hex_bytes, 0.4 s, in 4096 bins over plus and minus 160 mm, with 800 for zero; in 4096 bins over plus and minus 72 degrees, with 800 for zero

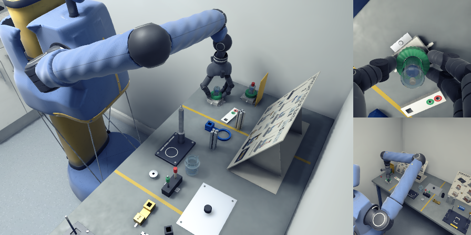R 176 850 1040, -1 100 0, 98 1 22, 45, tips 0 -35 177, 15 33 178, -15 33 178. Base. Camera 899, -1 70 72, 100 1 0

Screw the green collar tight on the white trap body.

8087F97FD8038018ADA2380078C804800873804800875804800800800
